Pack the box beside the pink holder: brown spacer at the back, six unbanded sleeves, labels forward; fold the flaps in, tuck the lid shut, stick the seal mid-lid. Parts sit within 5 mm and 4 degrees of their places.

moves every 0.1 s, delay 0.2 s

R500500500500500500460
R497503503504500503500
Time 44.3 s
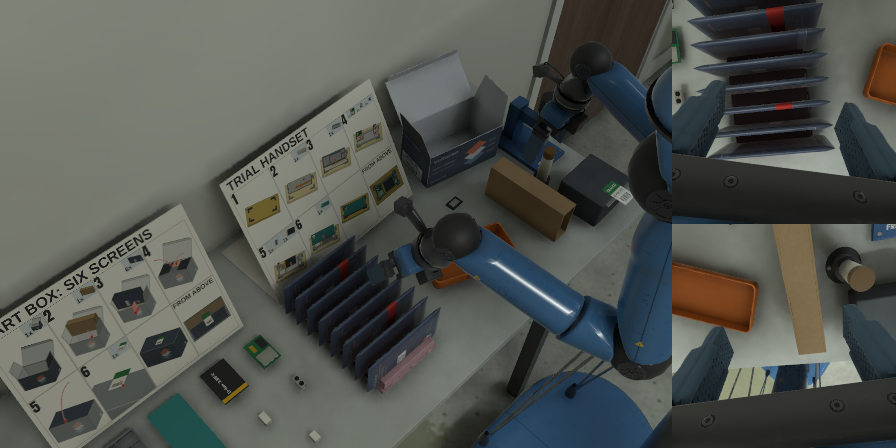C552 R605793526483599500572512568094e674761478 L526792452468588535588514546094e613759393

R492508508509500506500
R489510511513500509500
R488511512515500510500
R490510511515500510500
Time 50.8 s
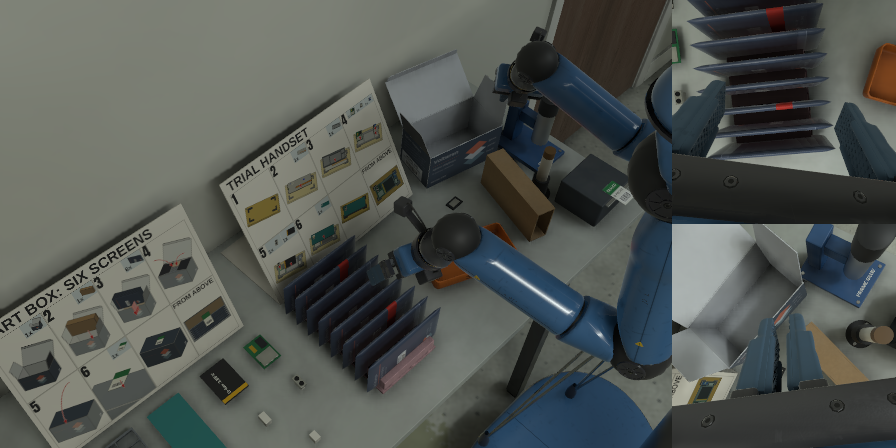C552 R589780553500585553599508486011e656757486 L526792452468588535588514546094e613759393

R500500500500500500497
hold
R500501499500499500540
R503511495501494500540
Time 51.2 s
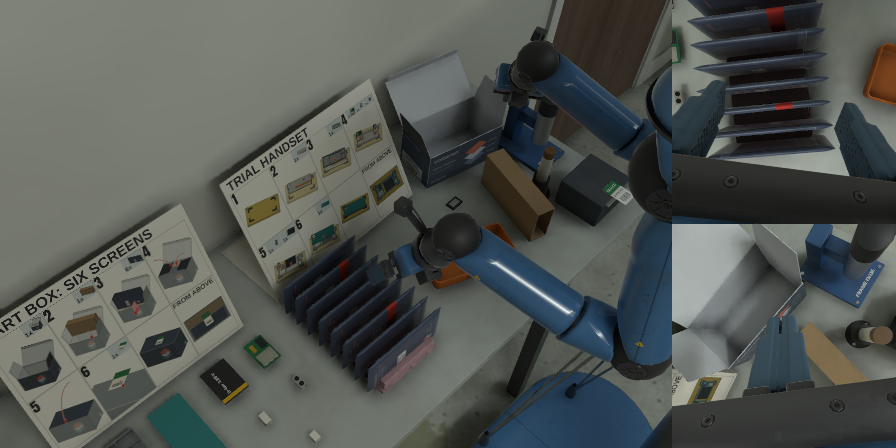C552 R589780553500585553599508486000e656757486 L526792452468588535588514546094e613759393

R506523490502488499540
R508529487503484499540
R508529486504484499540
R508529486504484499540
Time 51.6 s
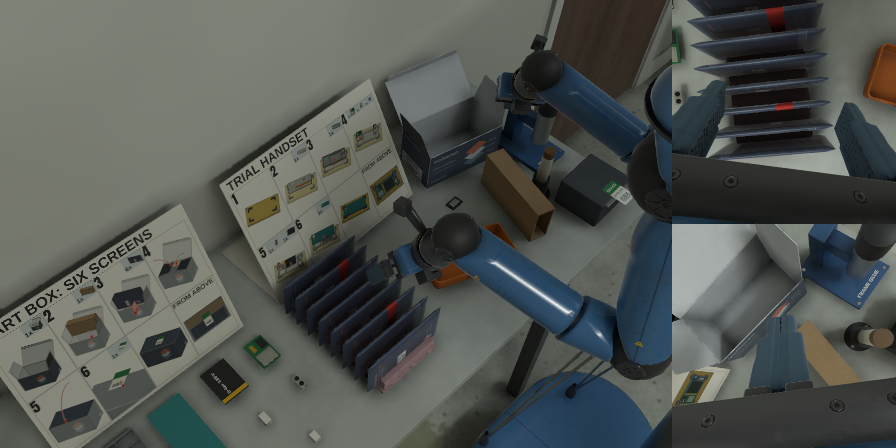C552 R591787550495584554600508498013e664760482 L526792452468588535588514546094e613759393

R507529486504484499528
R507529487504484499500
R507529487505484498500
R507529486505485498500
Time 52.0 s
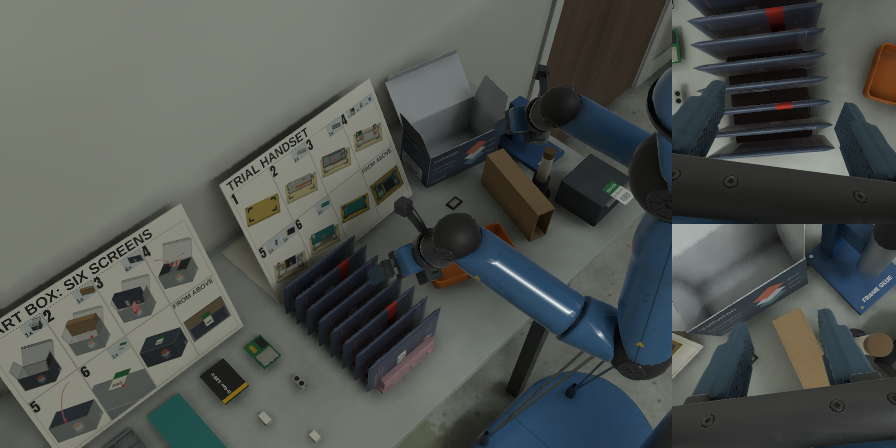C552 R594800544482580557597505523062e677761475 L526792451468588535588514546094e613759393

R507528487505486499500
R505518492503491500500
R502506497501496500500
hold
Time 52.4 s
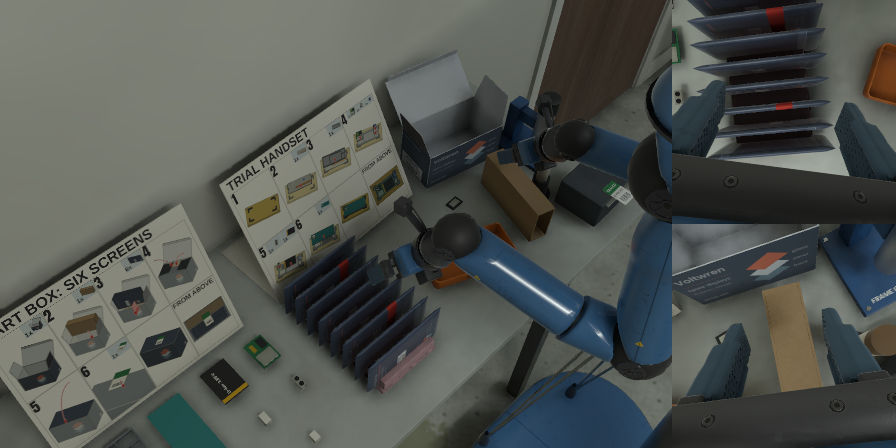C552 R597812538472577557590500544062e686760471 L526792452468588535588514546094e613759393

R500499500
R500501500500500500497
R500509500
R501518500
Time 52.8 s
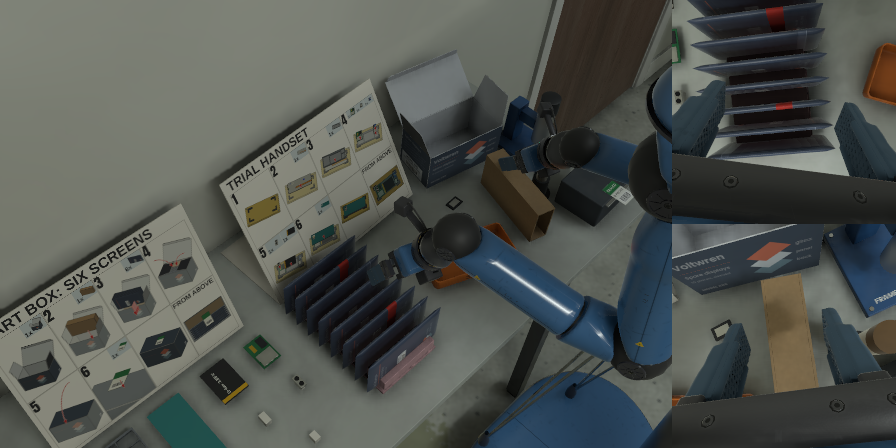C552 R597813538471577557589500545062e686760471 L526792452468588535588514546094e613759393

R501520500
R500518500
R500516500500500500497
R500514499
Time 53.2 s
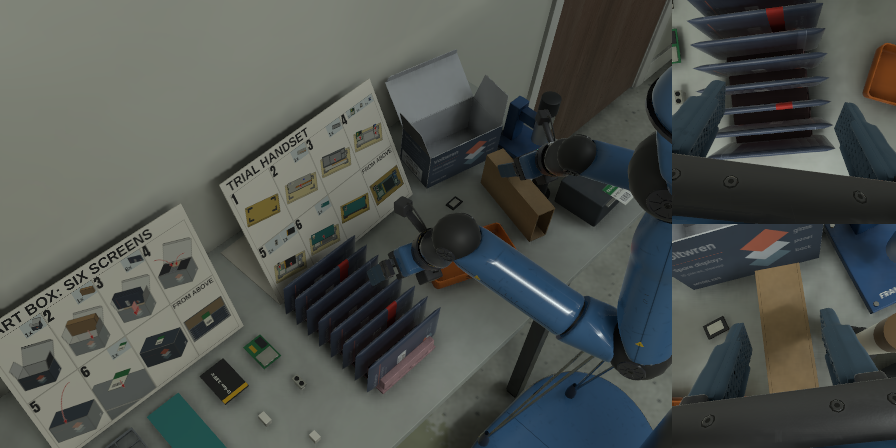C552 R597820538471576557589500545059e685760471 L526792451468588535588514546094e613759393

R500509499
hold
hold
R500499500500500500497
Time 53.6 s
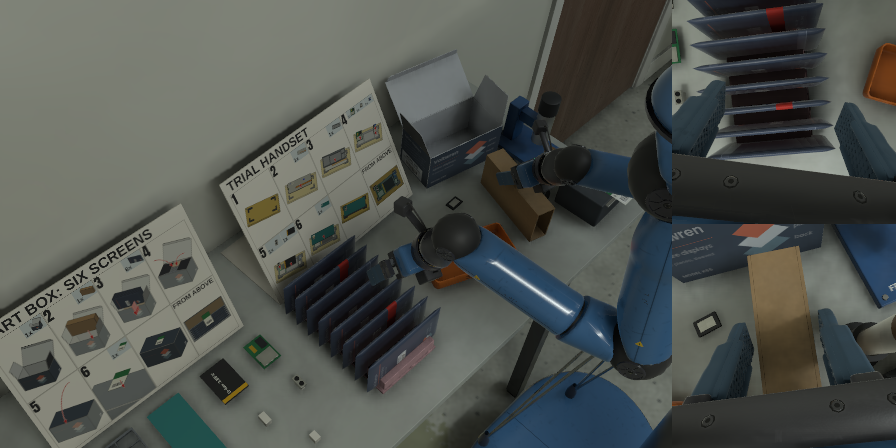C552 R597825538471576557589500545056e685761472 L526792452468588535588514546094e613759393

R500500500500500500496
hold
R500500500500500500497
hold
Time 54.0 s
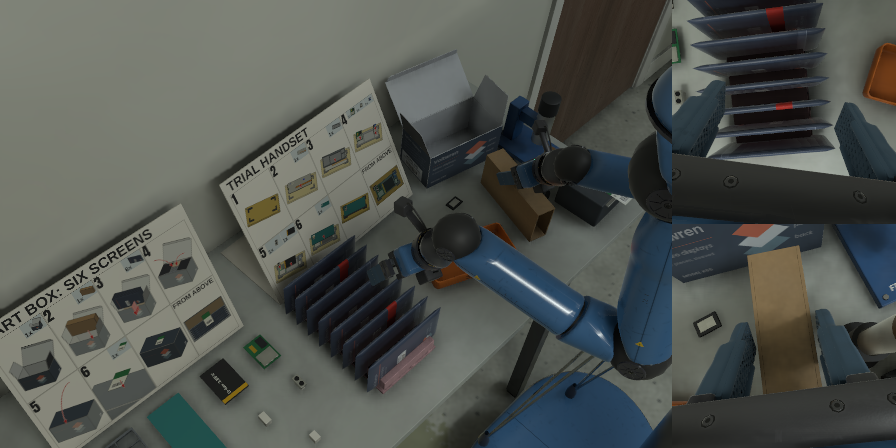C552 R597825538471576557589500545052e685761472 L526792451468588535588514546094e613759393

R501499500500500500497
hold
R500500500500500500497
hold
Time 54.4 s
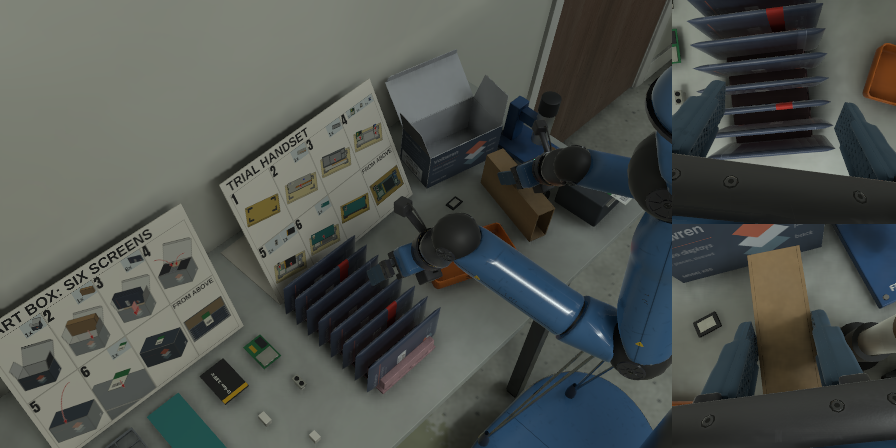C552 R597825538471576557589500545046e685761471 L526792452468588535588514546094e613759393

hold
R500499500
R500493500500500500497
R500485500500500500496
R500480500500500500509
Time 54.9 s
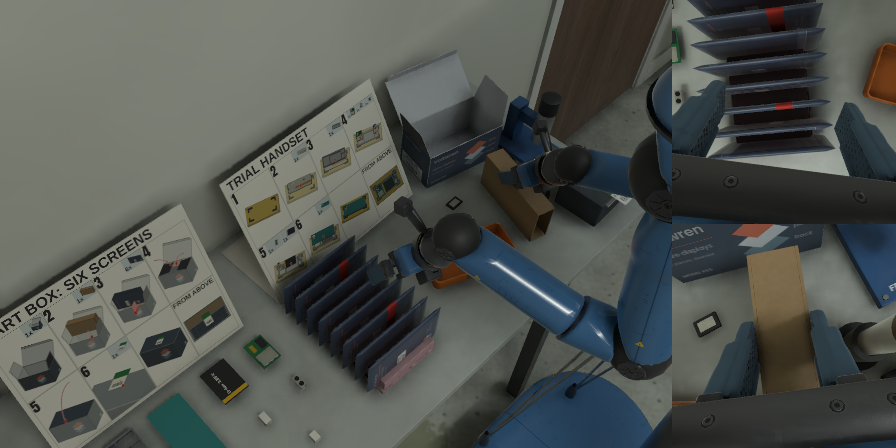C552 R597824538471576557589500545044e685761471 L526792452468588535588514546094e613759393

R501480500500500500509
R500487500
hold
hold
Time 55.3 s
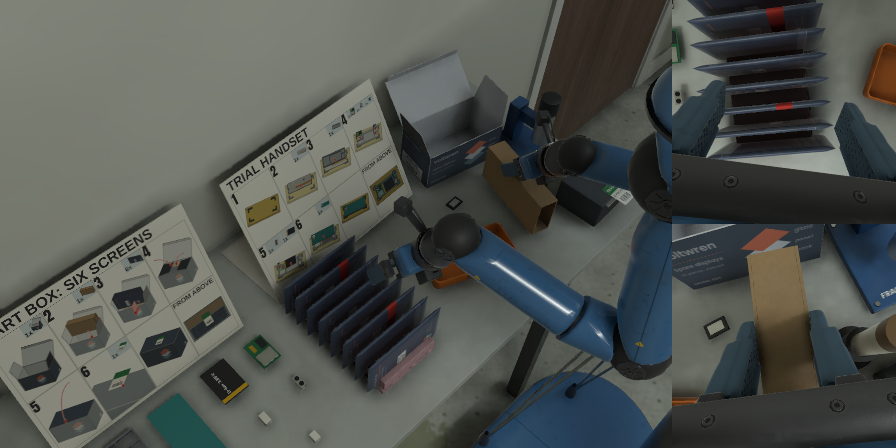C552 R597817538471577557589500545043e686760471 L526792451468588535588514546094e613759393

hold
hold
hold
R497483506498508501500
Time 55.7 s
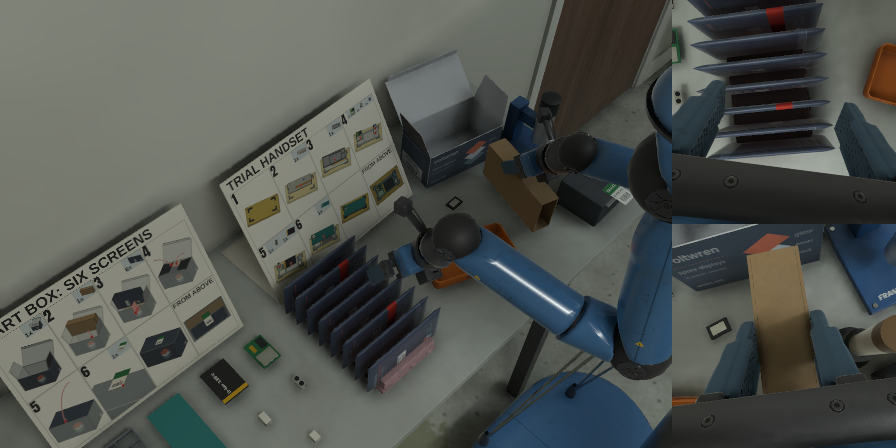C552 R597816538471576557589500545044e686760471 L526792452468588535588514546094e613759393

R493467511496515501500
R491460513495518501500
R491461514496519502500
R491462514497520502500
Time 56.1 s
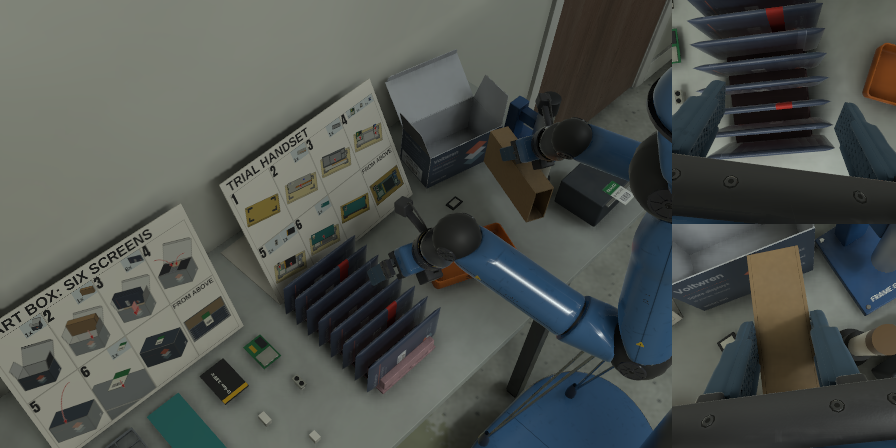C552 R595805541480579558596504529044e679761474 L526792451468588535588514546094e613759393

R491463514497520502500
R490465514498520502500
R490468515499521502500
R490470515499521502500
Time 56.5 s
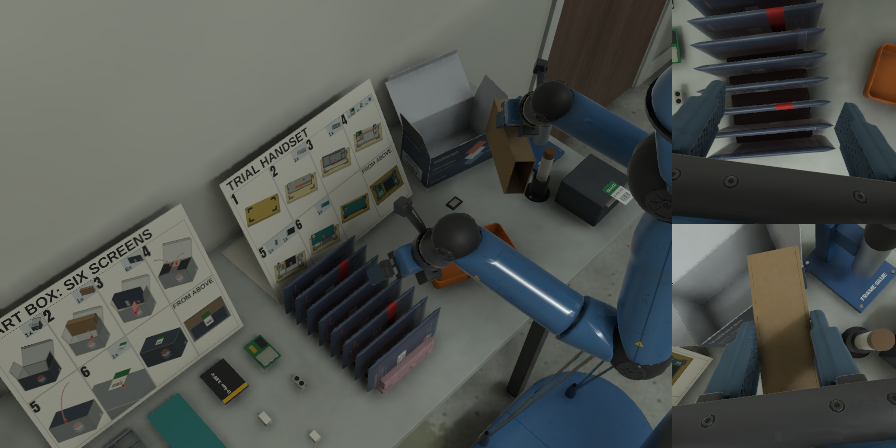C552 R591789548494581559600508499044e665760481 L526792452468588535588514546094e613759393

R491471515499521502500
R491476514500520501500
R490482514501520501500
R490489514503520502500
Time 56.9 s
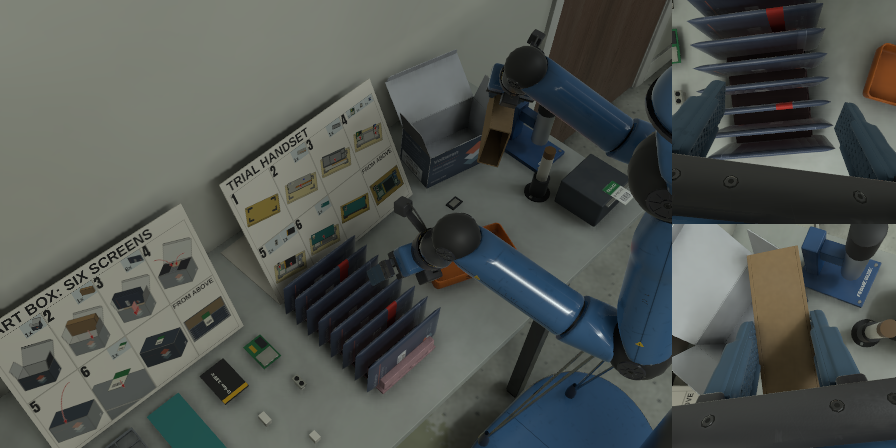C552 R587778554509582557595510471044e652756487 L526792452468588535588514546094e613759393

R491494514503520502500
R491498513503520502500
R490500514504520502500
R490501514505520501500
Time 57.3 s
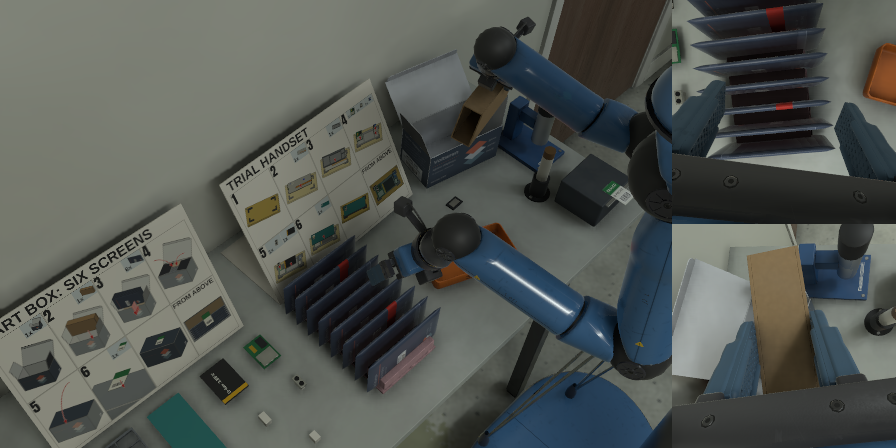C552 R583774561526580554579514441044e636748495 L526792451468588535588514546094e613759393

R490502514505520501500
R490504513506519502500
R491505512506518502500
R495503508504511501500
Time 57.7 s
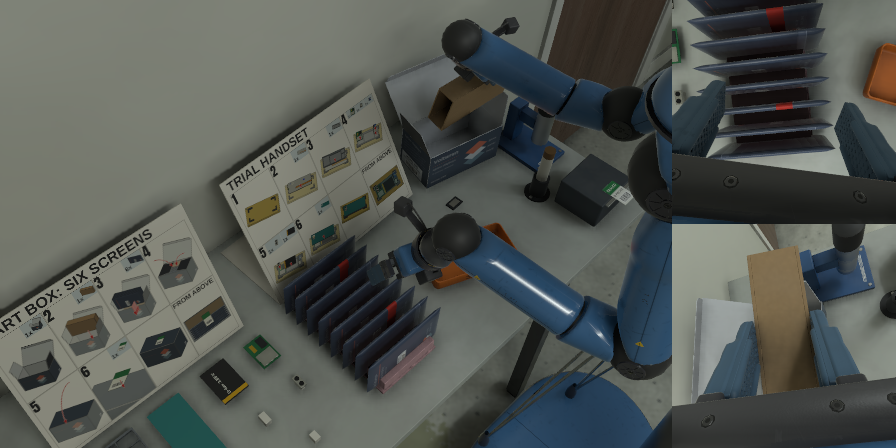C552 R578775567541576550558521421044e625739501 L526792452468588535588514546094e613759393

hold
hold
R500499499500500500500
R500500499
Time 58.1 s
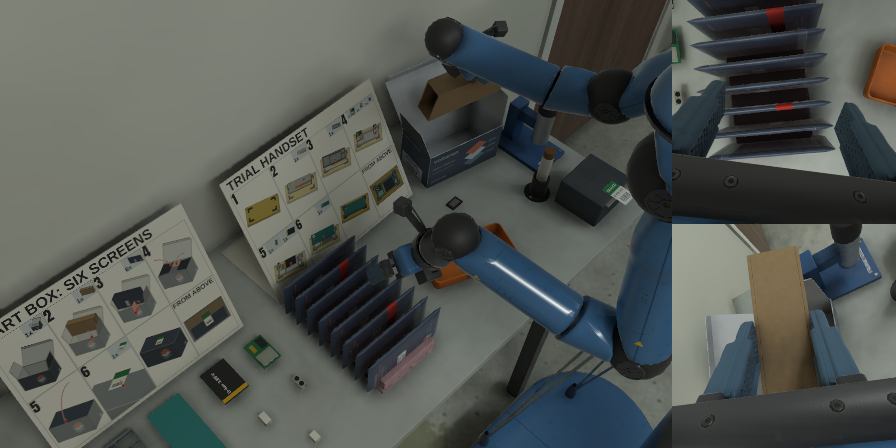C552 R577776569546574549549524417044e621735504 L526792452468588535588514546094e613759393

hold
R500500500
R502500501 B500500501
R504499502 B500501503
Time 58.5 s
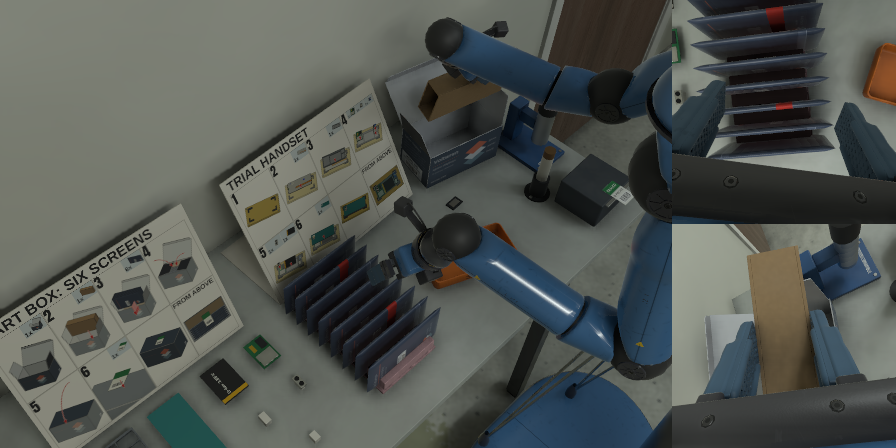C552 R577777569546574549549524416044e621735504 L526792452468588535588514546094e613759393

R507499503500501500500 B500502504
R509500504500502500500 B501502506
R511500505500502500500 B501502508
R512500507500502500500 B501503510
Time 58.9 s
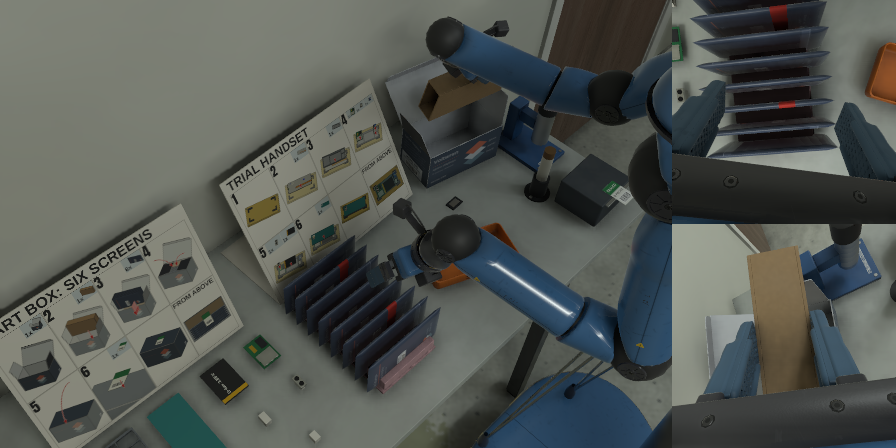C552 R577776569546574549549524416044e621736504 L525792450467588534587514547094e613759393

R515500508500502500500 B501504511
R517499509500503500500 B501504513
R520499509500503499500 B501505515
R522499510501503499500 B501506516
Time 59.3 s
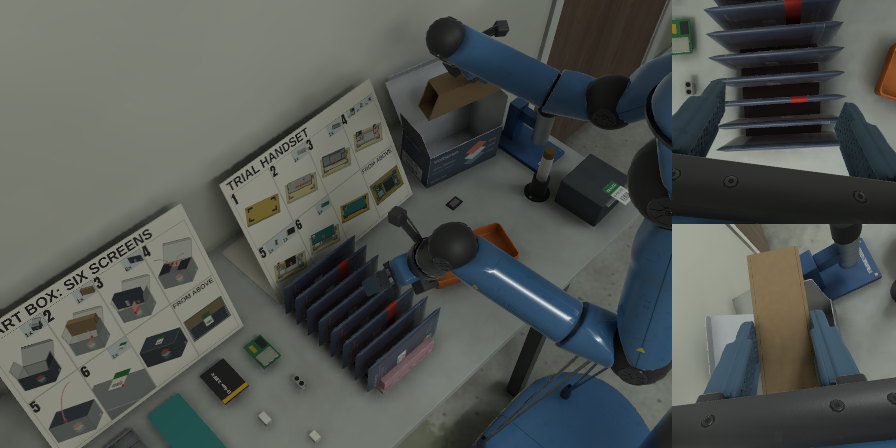C552 R577777569546575548549524416044e620738503 L523792445466588533585514550094e612759391

R523500511501504500500 B501506517
R524500512500504500500 B501506518
R525499513500504500500 B501506520
R528500514500504500500 B502507521
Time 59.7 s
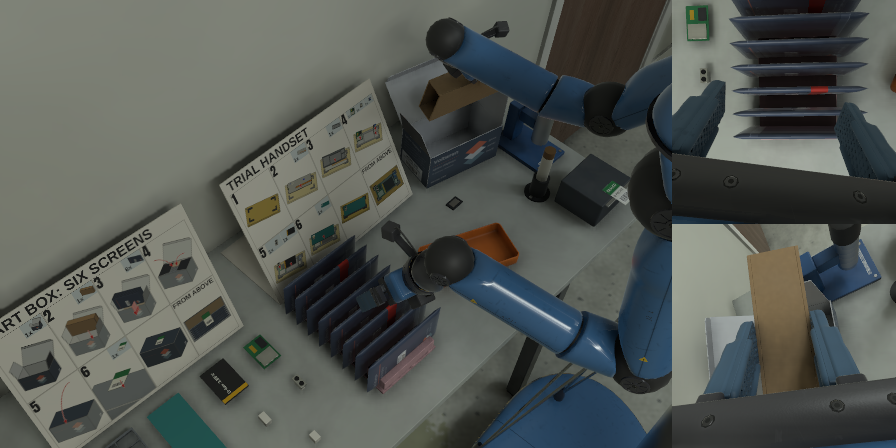C552 R577776569546574549549524416044e620741502 L520792437465588532583514554094e612759388

R529500515500504500500 B502507522
R529500515500505500500 B502507522
R530499515500505500500 B501507523
R531499515500505499500 B501508523
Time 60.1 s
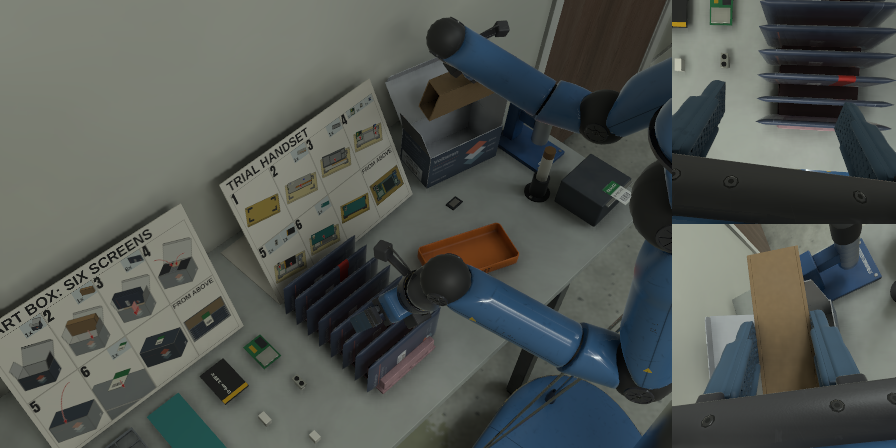C552 R577777569546575548549524416044e618745500 L517792426463588529579514560094e612759383

R531499515501505499500 B502508523
R532500516501505500500 B502508524
R532500516500504500500 B502508524
R532500516500504500500 B501508524
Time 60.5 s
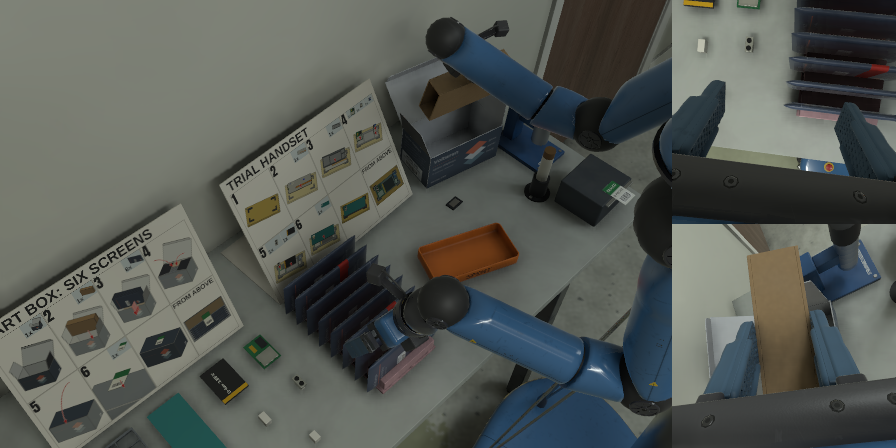C552 R577776569546574549549525416044e616748498 L514792414461588526574514565094e612759378

R531500516500505500500 B502508524
R531499515500505500500 B502508524
R530499514500505499500 B502507523
R529500515500505499500 B501507522
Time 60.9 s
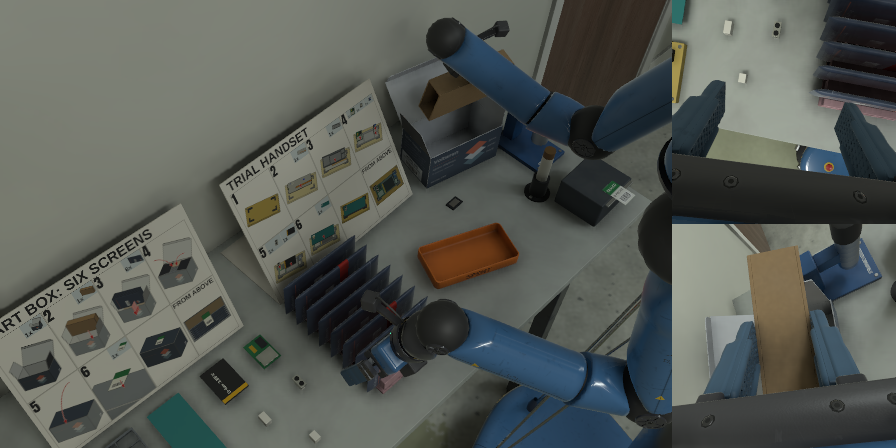C552 R577776569546575549549524416044e614750496 L512792402459588523569514571094e612759374

R528500515500504500500 B501507521
R527500514500504500500 B501507520
R526499512500504500500 B502506520
R525499512501504500500 B502506519
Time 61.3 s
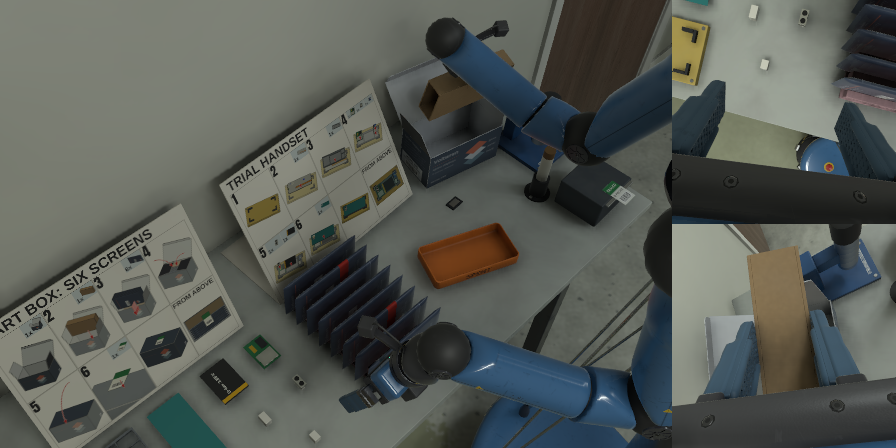C552 R577777569546574548549524416044e612752493 L511792392457588520565514575094e613759370

R522500512501503500500 B501506517
R520500511500503500500 B501506516
R519499509500503500500 B501505515
R517499508500503500500 B501504513
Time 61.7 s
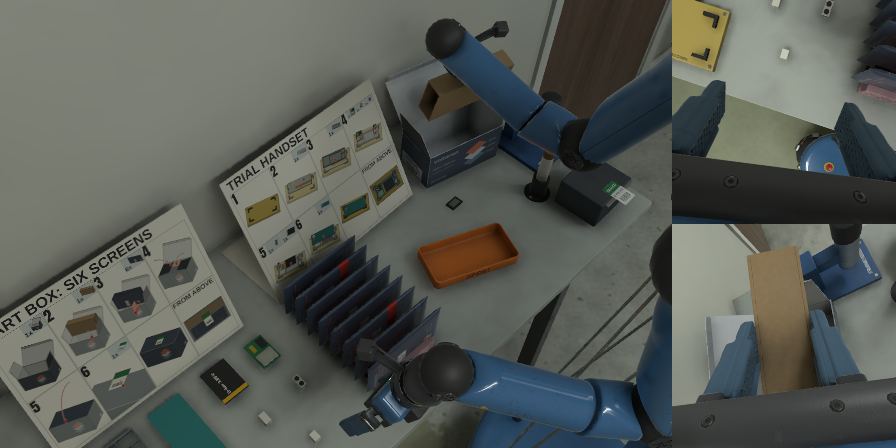C552 R577777569546574549549524416044e610753491 L510792383456588518560514578094e614759366

R515500508 B501503511
R513500507500502500500 B501503510
R511500506 B500503508
R508500504500501500500 B500502506
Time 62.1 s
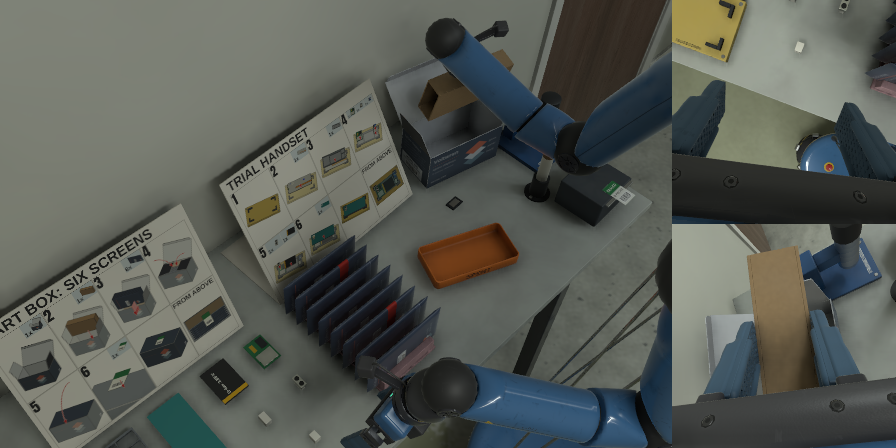C552 R577776569546574549549524417044e608753490 L510792377456588516558514581094e614759364

R506499502500501500500 B500501504
R503499501 B500501503
R501500501
hold
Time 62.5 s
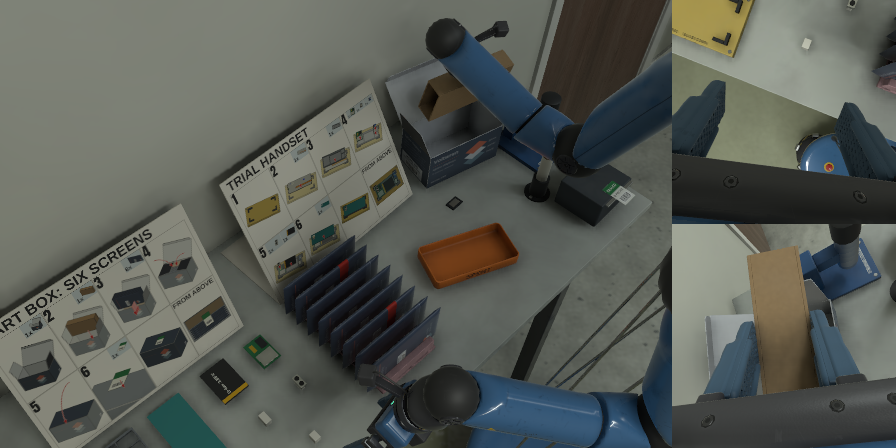C552 R577776569546574549549524417044e608754489 L511792374455588516556514581094e615759363

hold
R495518509493500497500
R490537517487499495500
R488543521485499494500
R489540519486499495500
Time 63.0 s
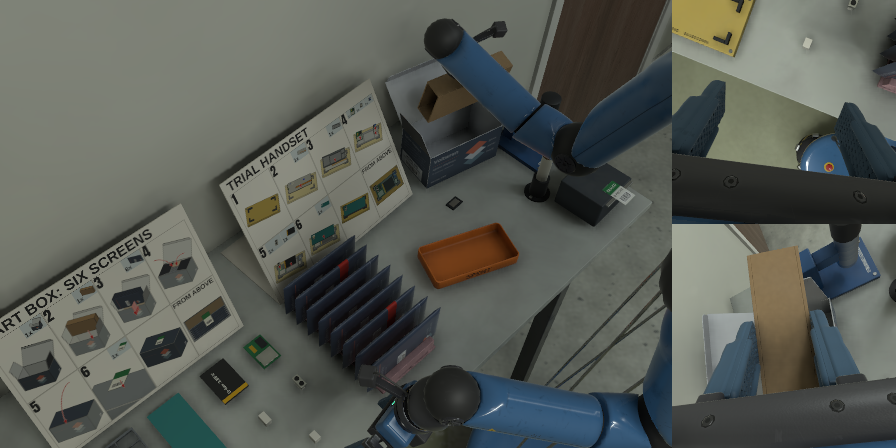C552 R576782571548576544550517415044e604750494 L511792374455588516556514581094e615759363

R494529511491500498500
R498519502
R501511499
R503507500
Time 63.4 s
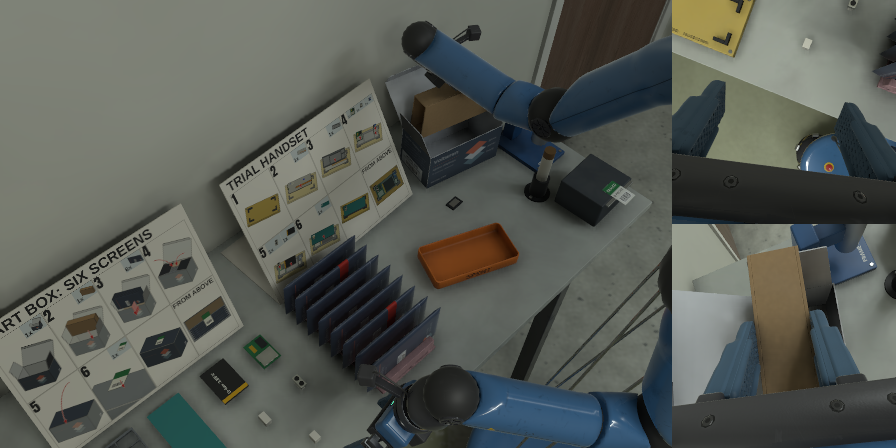C552 R572797578553579531551499414044e597744503 L510792375455588516556514581094e615759363

R502509501
R500514500501500499500
R498523500505499501500
R497530500509499503500
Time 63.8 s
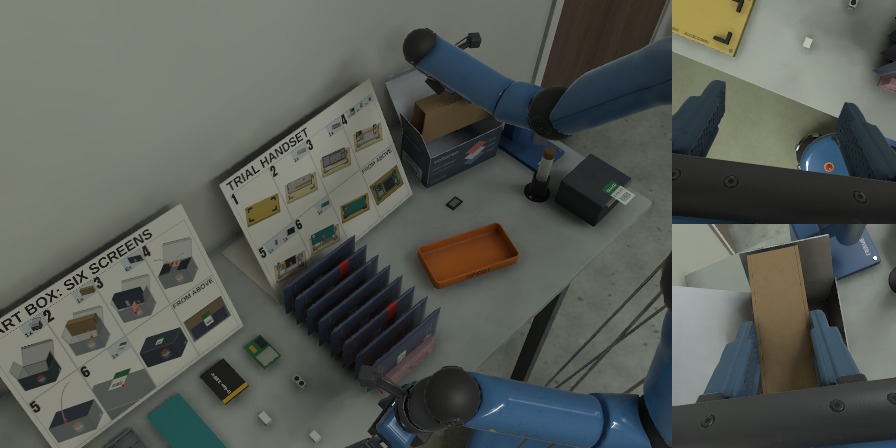C552 R573802578552579531551500414044e597744503 L511792374455588516556514581094e615759363

R498533499511500504500
R498531499511500504500
R499524499506500503500
R499516500
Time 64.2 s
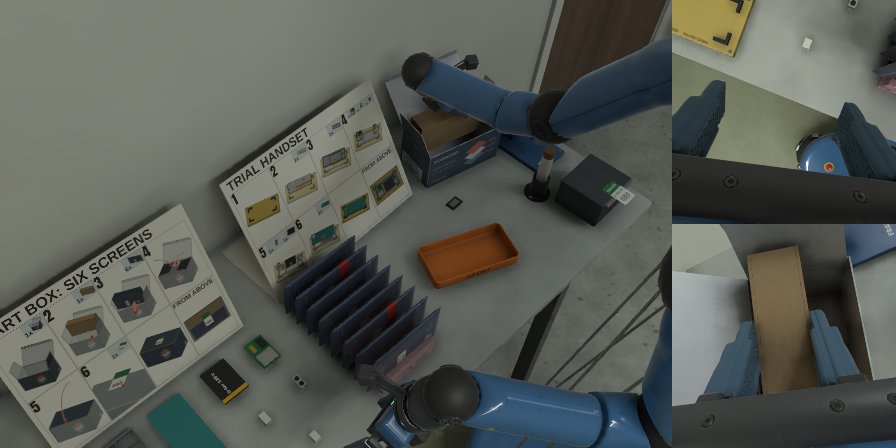C552 R572815578550576542551513415044e597745500 L511792374455588516556514581094e615759363

R499512501
R499511501500500500510
R500507500500500500508
hold
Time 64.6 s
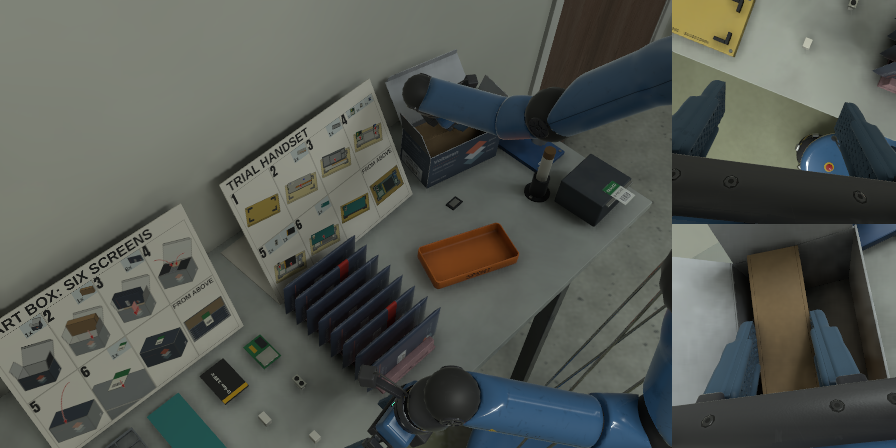C552 R571822578548576544550517415044e595743503 L511792374455588516556514581094e615759363

hold
R500499500
hold
R500499500
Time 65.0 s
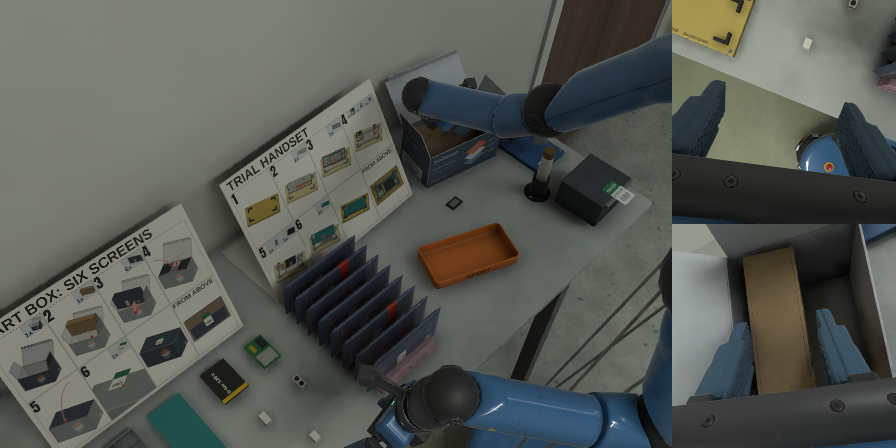C552 R571824578549575544551517415052e594742503 L511792374455588516556514581094e615759363

R500494500
R500488500
R500485500
R501487499
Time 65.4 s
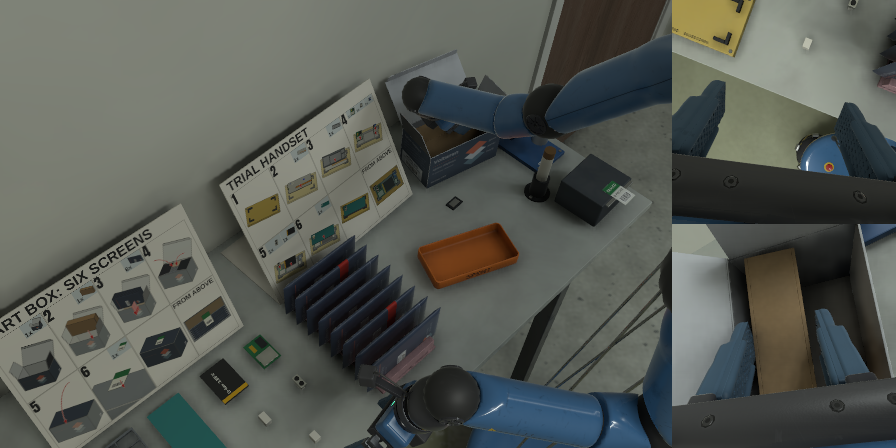C552 R571822578548576544551517415052e596744502 L511792374455588516556514581094e615759363

R501492500
hold
hold
hold
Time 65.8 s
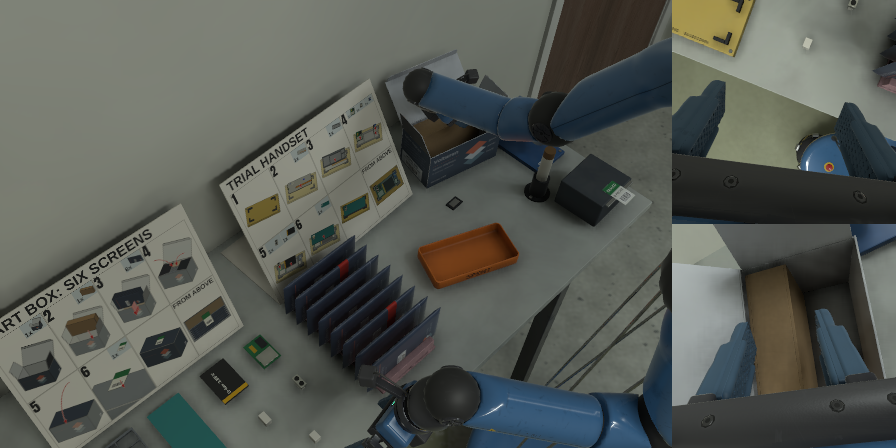C552 R572817578548576544551517415052e597745500 L511792374455588516556514581094e615759363

R499478498501501501500
R498458492501503503500
R494467474501510510500
R489486457502518518497
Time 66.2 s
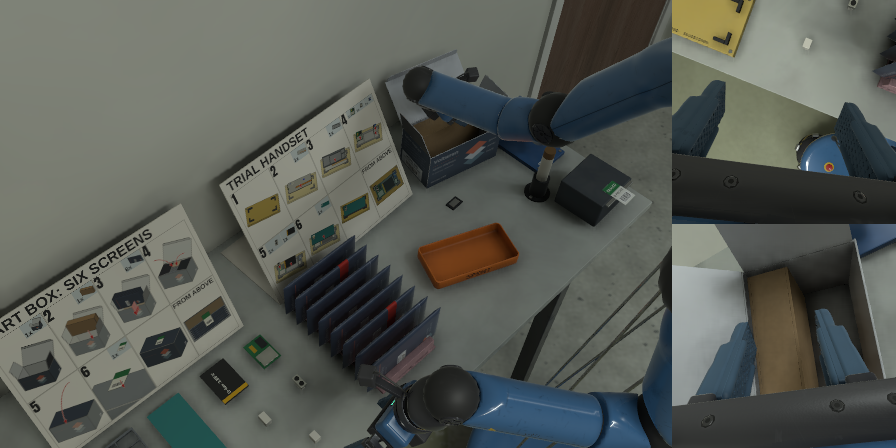C552 R571811577548576544549518415052e600748497 L511792375455588516556514581094e615759363

R486497449502523521500
R484502447501525520500
R484504446500526520500
R484504446499527519500
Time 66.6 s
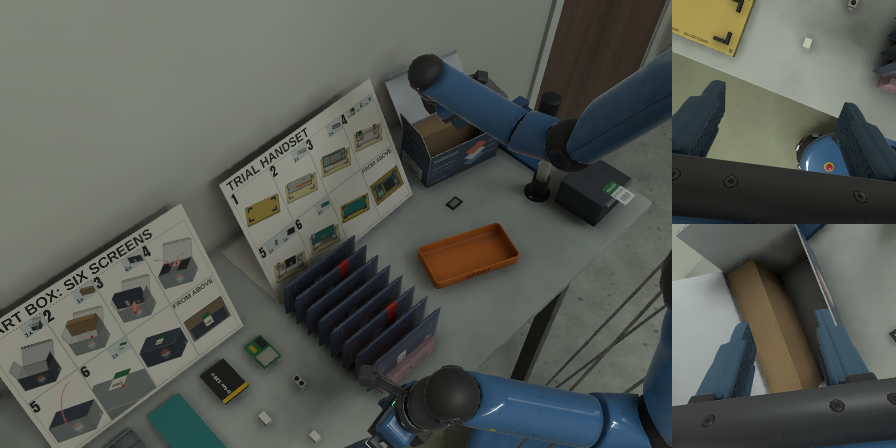C552 R566805559537586535518530406052e606754487 L511792374455588516556514581094e615759363

R484503446497527518497
R484503446496528518500
R484503446495528517497
R484503445494529515500
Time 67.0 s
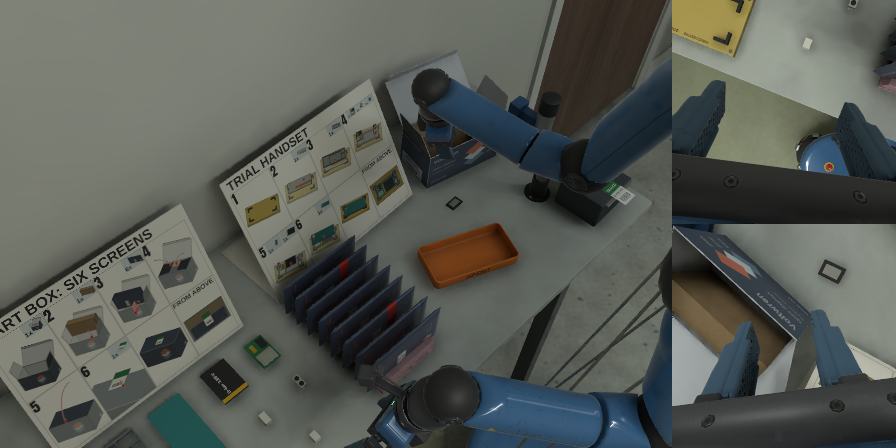C552 R558806536523595521472528408046e612757479 L511792374455588516556514581094e615759363

R484502445493529514497
R483502446492529513500
R483502446490529512497
R484502445489530511500
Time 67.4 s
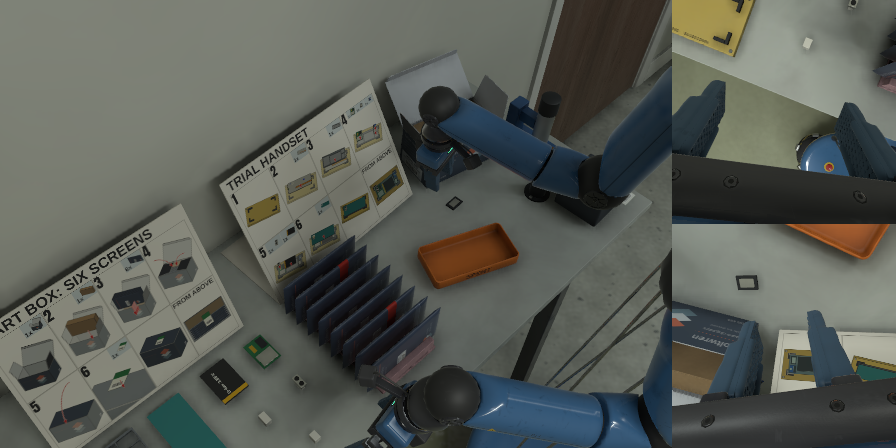C552 R551807512507599507432510427040e618759473 L511792374455588516556514581094e615759363

R484502445488530510497
R484501446487529509500
R484501446486529508497
R483501445485529507500
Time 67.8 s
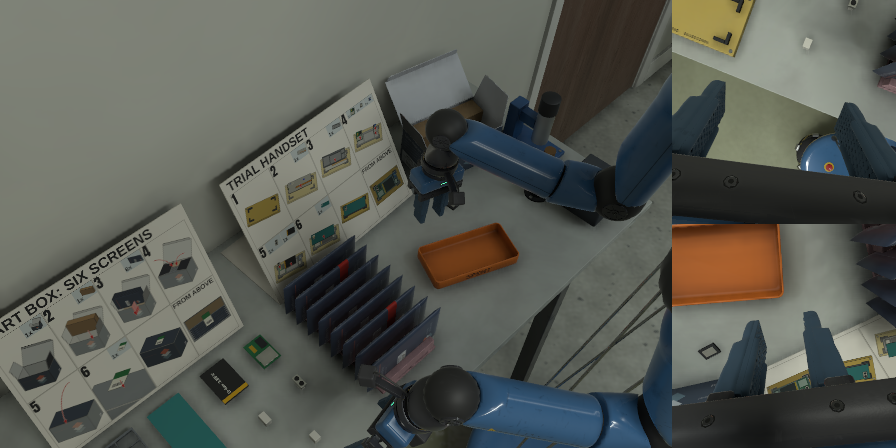C552 R544808489491599492407489464034e625760468 L511792374455588516556514581094e615759363

R484500445483528506497
R483500445482528505500
R484500446481527504500
R484499446480526503500
